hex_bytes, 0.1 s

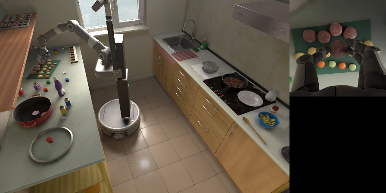R -1179 1020 1690, -40 92 0, 12 6 99, 51, tips 0 -37 176, 30 31 177, 0 37 178, -30 100 174. Base. Camera 1122, 0 68 73, 100 0 0

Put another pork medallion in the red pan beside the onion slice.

78D6F27B083F7F4759C3A800800800800800800800800800800800800800800800
